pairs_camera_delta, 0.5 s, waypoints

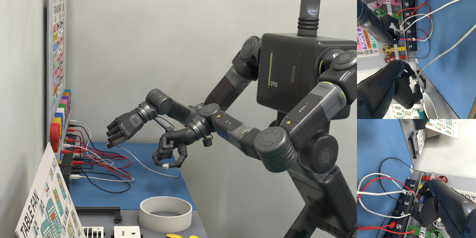R -227 85 1689, -79 55 26, -16 22 -96, 1, tips 18 36 106, 18 60 108, 7 46 62, -10 44 56, -22 41 51. L -38 146 1566, -24 78 -57, 96 12 -24, 5, tips 18 -34 106, 18 -62 108, 7 -46 62, -10 -44 56, -22 -43 50. Base. Camera 601, 6 -97 -23

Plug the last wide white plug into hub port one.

R: position x=-53 y=+18 z=-107 rotation rx=+0.6 ry=-17.6 rz=-4.5 grip=-1 thumb thumb_x=+3 thumb_y=+22 thumb_z=-15 index index_x=+5 index_y=-21 index_z=-14 middle middle_x=+0 middle_y=+0 middle_z=+0 ring ring_x=+0 ring_y=+0 ring_z=+0 little little_x=+0 little_y=+0 little_z=+0 | L: position x=-10 y=-1 z=-21 rotation rx=+0.2 ry=+4.1 rz=+0.8 grip=-5 thumb thumb_x=+1 thumb_y=-9 thumb_z=-5 index index_x=+2 index_y=+10 index_z=-6 middle middle_x=+0 middle_y=+0 middle_z=+0 ring ring_x=+0 ring_y=+0 ring_z=+0 little little_x=+0 little_y=+0 little_z=+0 | base forward=+0 left=+0 turn_left=+0.0
